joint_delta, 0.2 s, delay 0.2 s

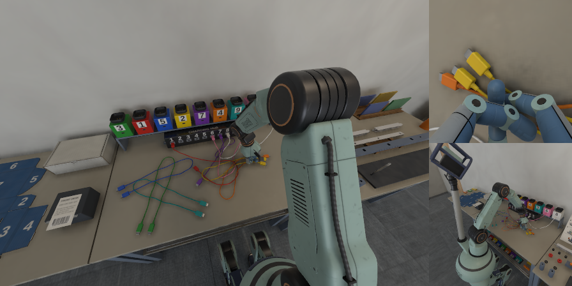R joints 3 28 105 -30 46 -51, 427 -115 15, -13 -37 -92, 30 87 -39, 21, tips 0 28 102, -10 8 136, 10 -11 129. Torso joints 146. Base. Camera 60 192 644, 64 -16 -75, -24 -97 0

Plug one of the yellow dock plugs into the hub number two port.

R500498500501502499493t500500501i508490503m502506501 B500500500
